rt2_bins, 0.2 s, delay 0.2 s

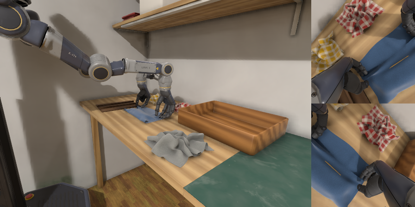R 619 -170 783, -54 -13 -83, 81 19 -55, 17, tips 15 30 125, 21 63 126, 4 62 125, -13 62 121, -28 65 110. L 593 42 783, -55 -4 -83, -83 -5 56, 17, tips 15 -31 124, 24 -62 126, 6 -64 125, -10 -40 64, -21 -40 57. Base. Camera 226 -893 1070, 44 86 -27, 89 -46 1

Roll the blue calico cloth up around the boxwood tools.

0 132 128 128 132 110 128 196 128 127 128 128 130 129 128 129 129 128 129 128 128 129 128 132 128 128 129 109 128 197 128 129 128 128 128 128 128 127 128 128 128 129 128 128 128 128 128 128
